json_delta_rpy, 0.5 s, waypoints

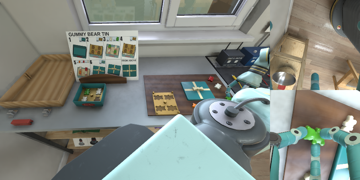R 28 -696 39, -10 49 -87, 77 59 25, 26, tips 0 -24 146, 16 9 145, -18 12 147. L 223 429 169, 0 0 -100, 30 -95 0, 142, tips 0 82 147, 71 -41 147, -71 -41 147. Base. Head -37 50. Camera 83 -48 525, 51 -39 -77, -61 -80 0

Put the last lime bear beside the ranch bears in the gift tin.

{"right": {"position": {"x": 13.7, "y": 17.0, "z": 71.4}, "rotation": {"roll": -2.1, "pitch": -1.6, "yaw": 7.1}, "grip": 0.08, "thumb": {"thumb_x": 0.0, "thumb_y": 3.3, "thumb_z": -1.3}, "index": {"index_x": 0.7, "index_y": 0.1, "index_z": 0.0}, "middle": {"middle_x": 3.2, "middle_y": -4.4, "middle_z": -1.6}}, "left": {"position": {"x": -0.1, "y": 0.2, "z": -0.1}}, "base": {"forward": -0.1, "left": 0.1, "turn_left": 0.0}}
